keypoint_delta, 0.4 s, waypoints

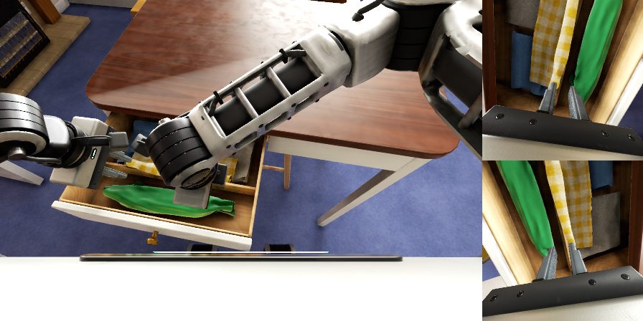R -71 412 174, -3 97 25, 17 -24 96, 24. L -250 413 205, 11 97 23, -17 24 -95, 24. Base. Head 0 62. Camera 1185, 0 88 47, 100 0 0

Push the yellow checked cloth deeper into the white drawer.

R500476505500501492500503492 L500476504500501492500504493 B500500500 E500499
